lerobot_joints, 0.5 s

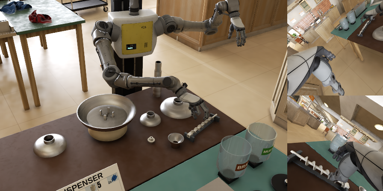R joints 66 18 -47 67 -155 44 -143, 807 119 87, 42 20 -88, 80 38 47, 49, tips 13 18 134, 26 83 135, 6 83 135, -10 43 72. L joints -16 75 58 126 88 -98 21, 386 576 293, 0 0 -100, -100 0 0, 104, tips 9 10 133, 25 -112 135, 7 -113 135, -11 -113 131. Torso joints 581. Base. Camera 1855 -613 1022, -78 30 -55, 35 94 2
{"right_j1.pos": 66.0, "right_j2.pos": 17.7, "right_j3.pos": -46.9, "right_j4.pos": 66.8, "right_j5.pos": -154.6, "right_j6.pos": 43.8, "right_j7.pos": -142.8, "right_grip.pos": 47, "right_thumb_x.pos": 13.3, "right_thumb_y.pos": 18.3, "right_thumb_z.pos": 134.0, "right_index_x.pos": 25.5, "right_index_y.pos": 83.4, "right_index_z.pos": 135.2, "right_middle_x.pos": 6.4, "right_middle_y.pos": 82.9, "right_middle_z.pos": 135.4, "right_ring_x.pos": -10.4, "right_ring_y.pos": 43.4, "right_ring_z.pos": 71.6, "left_j1.pos": -15.9, "left_j2.pos": 74.8, "left_j3.pos": 58.1, "left_j4.pos": 126.4, "left_j5.pos": 88.4, "left_j6.pos": -98.1, "left_j7.pos": 20.7, "left_grip.pos": 100, "left_thumb_x.pos": 8.8, "left_thumb_y.pos": 9.9, "left_thumb_z.pos": 133.1, "left_index_x.pos": 24.9, "left_index_y.pos": -112.5, "left_index_z.pos": 134.8, "left_middle_x.pos": 6.5, "left_middle_y.pos": -112.5, "left_middle_z.pos": 135.3, "left_ring_x.pos": -11.3, "left_ring_y.pos": -113.2, "left_ring_z.pos": 131.3, "t1.pos": 580.9, "forward.pos": 0.0, "left.pos": 0.0, "turn_left.pos": 0.0}

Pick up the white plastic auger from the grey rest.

{"right_j1.pos": 64.9, "right_j2.pos": 14.9, "right_j3.pos": -48.4, "right_j4.pos": 60.8, "right_j5.pos": -157.7, "right_j6.pos": 38.5, "right_j7.pos": -141.8, "right_grip.pos": 31, "right_thumb_x.pos": 14.9, "right_thumb_y.pos": 25.9, "right_thumb_z.pos": 134.0, "right_index_x.pos": 25.5, "right_index_y.pos": 74.5, "right_index_z.pos": 135.2, "right_middle_x.pos": 6.4, "right_middle_y.pos": 72.7, "right_middle_z.pos": 135.4, "right_ring_x.pos": -10.9, "right_ring_y.pos": 43.2, "right_ring_z.pos": 71.5, "left_j1.pos": -15.9, "left_j2.pos": 74.8, "left_j3.pos": 58.1, "left_j4.pos": 126.4, "left_j5.pos": 88.4, "left_j6.pos": -98.1, "left_j7.pos": 20.7, "left_grip.pos": 100, "left_thumb_x.pos": 8.8, "left_thumb_y.pos": 9.9, "left_thumb_z.pos": 133.1, "left_index_x.pos": 24.9, "left_index_y.pos": -112.5, "left_index_z.pos": 134.8, "left_middle_x.pos": 6.5, "left_middle_y.pos": -112.5, "left_middle_z.pos": 135.3, "left_ring_x.pos": -11.3, "left_ring_y.pos": -113.2, "left_ring_z.pos": 131.3, "t1.pos": 580.9, "forward.pos": -0.1, "left.pos": 0.0, "turn_left.pos": 0.0}
